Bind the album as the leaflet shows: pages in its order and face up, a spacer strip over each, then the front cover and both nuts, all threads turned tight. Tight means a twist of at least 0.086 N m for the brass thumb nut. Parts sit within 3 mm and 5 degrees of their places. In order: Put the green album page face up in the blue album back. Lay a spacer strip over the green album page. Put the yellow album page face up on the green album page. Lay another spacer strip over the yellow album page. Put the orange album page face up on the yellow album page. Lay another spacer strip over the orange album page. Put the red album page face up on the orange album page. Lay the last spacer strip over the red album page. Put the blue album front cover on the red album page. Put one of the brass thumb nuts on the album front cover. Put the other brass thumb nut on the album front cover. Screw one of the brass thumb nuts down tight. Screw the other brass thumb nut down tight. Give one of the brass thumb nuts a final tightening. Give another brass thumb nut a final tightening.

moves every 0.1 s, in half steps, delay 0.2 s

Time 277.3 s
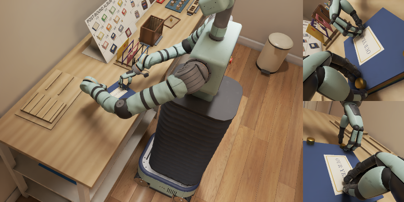C549 R502815541489592461401485494002t513532604i520546606m506547606e592775599 L472815523500600500458500409024t513479604i521443606m505442605e504748452

L556478437498450499500
Rm500515505 L551488443500454500500
L536496460501466498500
L519500479501482498500
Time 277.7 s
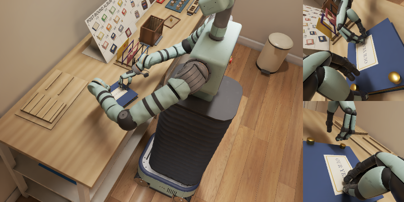C549 R502815541489591461401485494002t513532604i520546606m505547606e592775599 L480808514499600499482499402029t513481604i520439605m505440605e510746432

hold
Rm501514506
R500518500m501513506
hold
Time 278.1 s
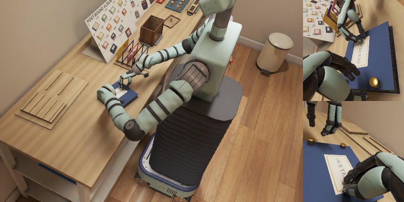C549 R502815541489592461401486494002t513532604i520546606m505548605e592775599 L485807508500600500498500400029t513481604i520439606m505440605e515746423

L500502500i500501500
L513512500
Rm500513506 L526526499501500498500t500498500i500502500m500502500
L518532499t500496500i499502500
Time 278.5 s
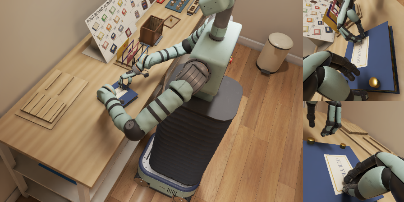C549 R502815541489592461401485494002t513532604i520546606m506548605e592775599 L486809508500600499498499400029t513481604i520440605m505440605e516747423

Rt499499500m500512506 L506530499t500498500i500502500
L500518500t500496499i500503499m500502499
Lt500501500i500501500m500501500
R500518500 Li500499500
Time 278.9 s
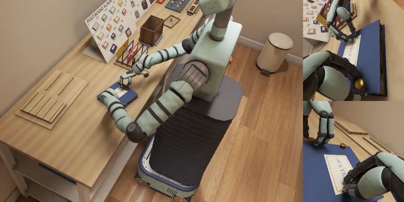C549 R502815541489592461401485494002t513532604i520546606m505548605e592775599 L489815508501600500498500400024t513479604i520442605m505442605e518750423

L499498502m500499501
Li500499500
hold
Rm501512507 L499498502
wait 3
Rm500513506
R501518498 Lt500498500i500503500m500503500
Lt500495500i500505500m500505500
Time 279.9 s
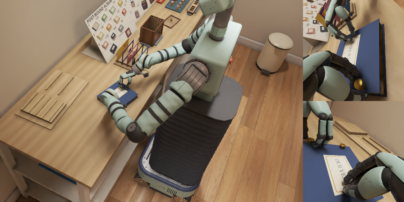C549 R501815541489591461401485494002t512532604i520546606m506546606e592775599 L489815508500600500498500400025t513479604i520442605m505442605e518750424

Rm500513505 Li500505500m500506500
Rm500514505 Lt500496500i500505500m500506500
Lt500496500i500505500m500506500
L499498502t500501500i500505500m500506500
R502516501 Li500506500m500506500
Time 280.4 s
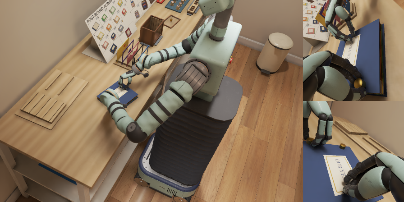C549 R501815541489592461401485494002t512531604i520546606m505546606e592775599 L489815508500600500498500400016t513475604i520447605m505447606e518750424

Lt500498499i500501499m500501499
R502518501 Lt501490498i499503499m500502498
Lt502484496i498505498m500505497
Rm501513506 L498498499500506500500t502482494i498508497m500507496
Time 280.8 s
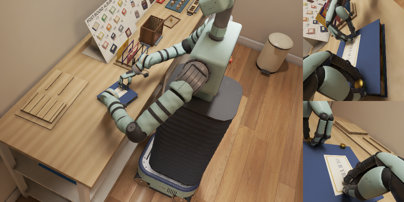C549 R502815541489591461401485494003t512531604i520546606m505547605e592775599 L489815508500600500498500400012t513476604i521450606m505452606e518750424

L499498502500542500500t502484495
L499500502500582500500i499510496m499508496
L499498502500598500500
Rt500501500 L499498502498600499500
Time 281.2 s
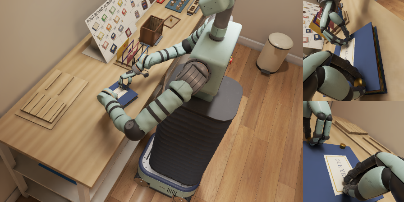C549 R502815541489592461401485494003t512531604i520546606m506547605e592775599 L489815508500600500475500403009t513473604i520450605m506452605e516749426

Rt501501500 L499498502498602499500
L498498499500602500500
L498498499499602502500
Rm500513505 L497498500497600500500
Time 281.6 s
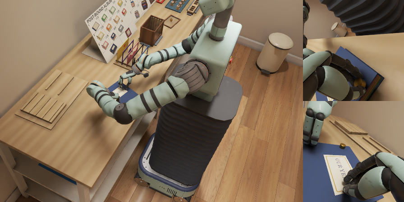C549 R502815541489591461401485494002t513532604i520546606m506547605e592775599 L489815508500600501410501457009t513473604i521450605m505452605e502741445

L497498500497600500500
L496498499498602503500
L496498499498602503500
L496498499499602502500
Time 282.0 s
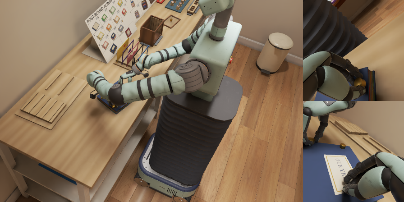C549 R502815541489591461401485494002t513532604i520546606m506547605e592775599 L489815508501600501402500522009t513472604i521450605m505452605e497736460

L497498500499602502500
L497498500499602502500
Rm500511506 L497496500499602502500e496470532
L497496500499596502500t502488497i498507498m500505498
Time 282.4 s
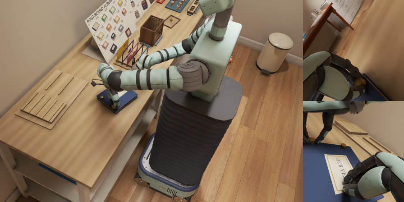C549 R502815541489591461401485494002t513532604i520546606m506548605e592775599 L489815508500600501446500584009t513472604i521450605m505452605e495729473

L499498502499564502500t501496499i499503499m500502499
Rm500510506 L499498502t500501500i500499500m500499500
L498498503502468501500i500499500m500499500
L499498502502422501500t499502500i500499500m500498500
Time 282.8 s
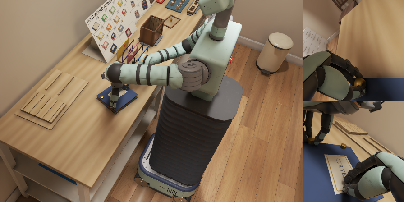C549 R502815541489591461401485494002t513532604i520546606m506548606e592775599 L489815508500600500500500600011t513473605i521449606m505451605e494723479

Rm499510505 L497498500500404500500t500502499i500498499m500499499
L498500499500400500500t500505499i500495499m500494499
L500500500500400500500t500504500m500493499
Rm500510504 L500498500501400498500i499497500m500494500
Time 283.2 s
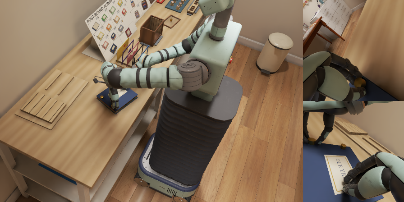C549 R501815541489591461401485494002t513532604i520546606m505547606e592775599 L489815508499600500445500584015t512475604i521447605m505449605e494727476

L498498499503400500500t500501501m500498501
L498500499502400501500
L500500497500400500500e523538417
L501498498501400498500
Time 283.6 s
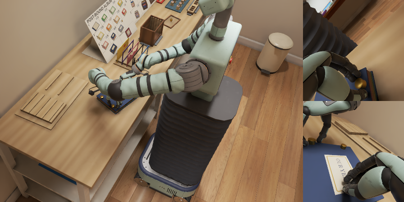C549 R501815541489591461401485494002t513532604i520546606m505547605e592775599 L489815508500600500402500521024t512479604i520443605m505443605e496734464

L500498500502400501500
Rm500509505 L500500500502400501500
L500500500502400501500
L500498500502400501500t500496500i500502501m500503500
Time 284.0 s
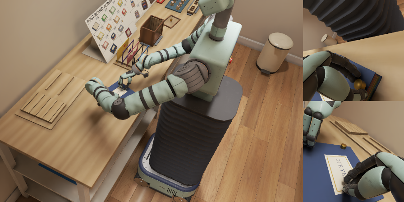C549 R501815541489591461401485494002t513532604i520546606m505547605e592775599 L489815508501600499421500439023t512479605i520443605m505443606e504743441

L502498501502398501500t500494500i500504501m500506500
L502498501503406502500i500505500e558526441
L500496503503438502500t500495500i500507500m500506500
L500496503503470502500t500499500i500507500m500501500
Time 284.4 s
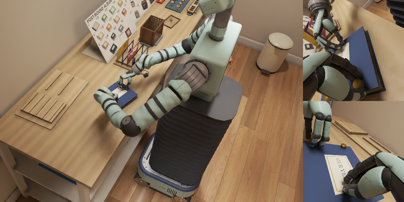C549 R501815541489591461401485494002t513532604i520546606m505547605e592775599 L489815508501600498476499403016t512475605i520445606m505447606e512747429

Li500506500
R502518501m500508505 Lt501495499i499503499m500503499
L502498501500500500500t502488497i499504498m500506498
hold
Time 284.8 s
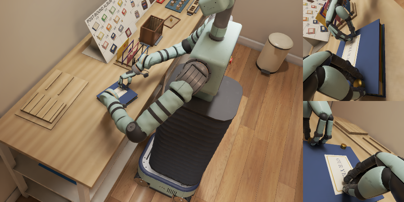C549 R501815541489591461401485494002t513532604i520546606m505547605e592775599 L489815508500600500498500400011t512474605i520450606m505449606e518750424

Lt502487496i499505498m500506497
L500498503t502487496
hold
L500498503500524500500t502487496i498505498
L502498501500564500500t502485495i498506498m499507497
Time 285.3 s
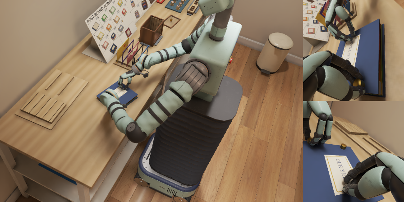C549 R501815541489591461401485494001t513532604i520546606m505546605e592775599 L489815508500600500498500400010t512473605i521451605m506450605e518750424

L500498503498590499500
Rm501509505 L500498503498600499500t502484494
L500498503500602500500t502482494i499508497m500507497
L500498503500602500500
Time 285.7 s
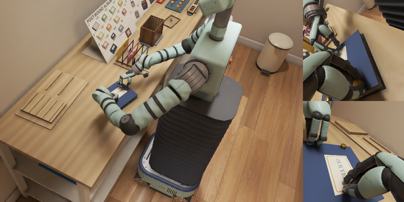C549 R501815541489591461401485494001t513532604i520546606m505546605e592775599 L489815508500600500449500414009t513473605i520451605m505451605e511746430

L500498503498602499500t501483494
Rm500510506 L500498503497600500500
L502498504499600502500
L502496501499602502500
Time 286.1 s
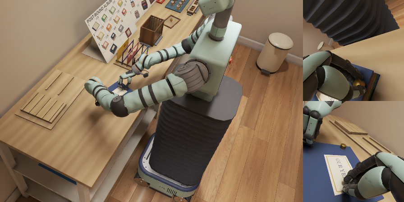C549 R501815541489592461401485494001t513532604i520546606m506546605e592775599 L489815508501600501403501474009t513473605i520451605m505451605e500740448

L502496501497602500500
Rm500511505 L500498503497602500500
L500498503499602502500
L502496501499602502500t499483493
